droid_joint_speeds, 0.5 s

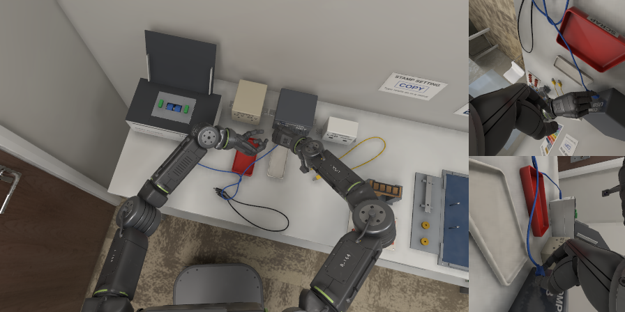R joints 88 48 -123 76 -2 9 40, 657 -263 47, 66 -11 -75, 23 97 5, 5, tips 15 26 104, 15 49 106, 6 37 52, -8 36 47, -18 35 43. L joints 62 -2 -53 56 95 -60 -164, 597 -186 172, 55 -81 -21, 78 41 47, 10, tips 13 -23 104, 13 -55 106, 5 -36 62, -8 -34 55, -18 -33 50. Torso joints 762. Base. Camera 218 -74 1159, 31 -2 -95, -4 -100 1

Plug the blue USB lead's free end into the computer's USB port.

[-0.04, 0.10, 0.09, 0.17, 0.00, -0.15, -0.04, 1.00, 0.000, 0.000, 0.000, 0.000, 0.000, 0.000, 0.000, 0.000, 0.000, 0.000, 0.000, 0.000, 0.000, 0.000, 0.000, -0.01, 0.01, 0.00, 0.03, -0.01, 0.01, 0.02, 0.88, 0.000, 0.000, 0.000, 0.000, 0.000, 0.000, 0.000, 0.000, 0.000, 0.000, 0.000, 0.000, 0.000, 0.000, 0.000, 0.000, 0.000, 0.000, 0.000]
